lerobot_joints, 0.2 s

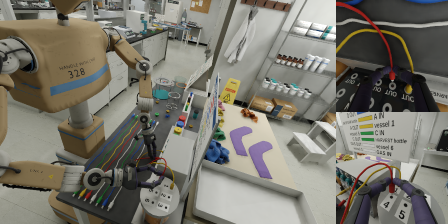R joints 33 42 -66 82 14 3 144, 569 -210 192, 83 53 -17, 53 -85 0, 2, tips 0 -9 146, 0 9 147. L joints 70 -9 -122 55 -33 -20 70, 480 -9 32, 43 -22 -87, -4 96 -26, 1, tips 0 9 146, 0 -9 147. Torso joints 616. Base. Camera 625 -572 752, -16 81 -57, 94 30 16
{"right_j1.pos": 33.1, "right_j2.pos": 42.4, "right_j3.pos": -66.2, "right_j4.pos": 81.8, "right_j5.pos": 14.0, "right_j6.pos": 3.2, "right_j7.pos": 143.8, "right_grip.pos": 1, "right_thumb_x.pos": 0.0, "right_thumb_y.pos": -9.5, "right_thumb_z.pos": 146.4, "right_index_x.pos": 0.0, "right_index_y.pos": 9.0, "right_index_z.pos": 146.9, "left_j1.pos": 69.9, "left_j2.pos": -8.5, "left_j3.pos": -121.8, "left_j4.pos": 54.6, "left_j5.pos": -32.6, "left_j6.pos": -20.0, "left_j7.pos": 70.0, "left_grip.pos": 1, "left_thumb_x.pos": 0.0, "left_thumb_y.pos": 8.6, "left_thumb_z.pos": 146.4, "left_index_x.pos": 0.0, "left_index_y.pos": -9.2, "left_index_z.pos": 147.0, "t1.pos": 616.4, "forward.pos": 0.0, "left.pos": 0.0, "turn_left.pos": 0.0}

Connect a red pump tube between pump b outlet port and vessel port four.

{"right_j1.pos": 33.0, "right_j2.pos": 42.4, "right_j3.pos": -66.2, "right_j4.pos": 81.7, "right_j5.pos": 14.0, "right_j6.pos": 3.2, "right_j7.pos": 143.8, "right_grip.pos": 0, "right_thumb_x.pos": 0.0, "right_thumb_y.pos": -1.0, "right_thumb_z.pos": 142.8, "right_index_x.pos": 0.0, "right_index_y.pos": -3.5, "right_index_z.pos": 141.4, "left_j1.pos": 69.9, "left_j2.pos": -8.6, "left_j3.pos": -121.8, "left_j4.pos": 54.6, "left_j5.pos": -32.6, "left_j6.pos": -20.0, "left_j7.pos": 70.0, "left_grip.pos": 0, "left_thumb_x.pos": 0.0, "left_thumb_y.pos": 1.9, "left_thumb_z.pos": 143.7, "left_index_x.pos": 0.0, "left_index_y.pos": 0.4, "left_index_z.pos": 142.7, "t1.pos": 616.5, "forward.pos": 0.0, "left.pos": 0.0, "turn_left.pos": 0.0}
